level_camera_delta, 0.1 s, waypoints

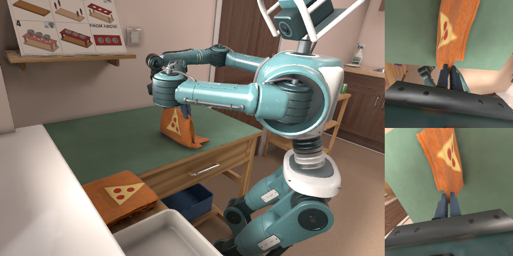R -98 365 1106, 23 95 19, -72 30 -62, 7. L 3 366 990, 23 96 19, 73 -30 62, 7. Base. Camera 516, 3 39 92, 100 -7 0

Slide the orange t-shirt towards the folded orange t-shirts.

R486527488497500504498 L486527489497500504499 B500500500
